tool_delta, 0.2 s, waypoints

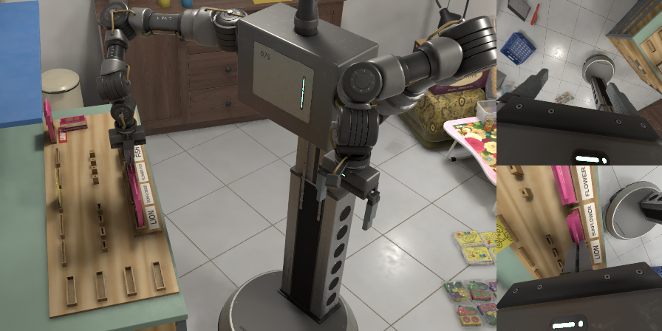R -361 1260 1593, 0 100 0, 97 0 26, 3. L 217 866 945, 0 100 0, -70 0 71, 110. Base. Camera 1439, 1 62 78, 100 -2 0

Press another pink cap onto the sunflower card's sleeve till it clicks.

R500499504500500500497 L500500500 B500500500
